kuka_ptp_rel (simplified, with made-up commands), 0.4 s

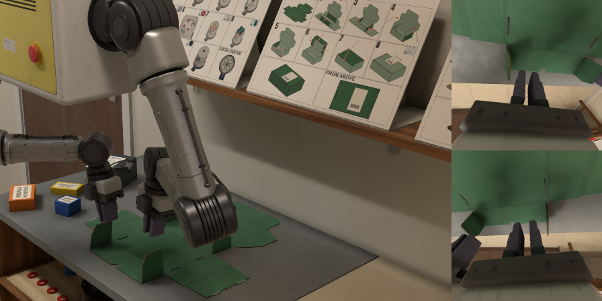R joints 2 27 -65 118 20 -88 68, 181 -57 108, -8 13 -99, -1 -99 -13, 14. L joints -25 20 -41 122 1 -83 44, 151 90 101, 5 -14 -99, -1 -99 14, 9. Torso joints 557. Base. Camera -735 -1294 855, 64 69 -34, 74 -68 1

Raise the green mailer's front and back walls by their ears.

R: PTP_REL {A1 10.74, A2 -4.41, A3 7.22, A4 -15.65, A5 20.73, A6 -7.98, A7 -9.74}
R: GRIP(40.0)
L: PTP_REL {A1 -6.63, A2 3.01, A3 -2.26, A4 1.38, A5 -16.65, A6 11.84, A7 5.61}
L: GRIP(40.0)
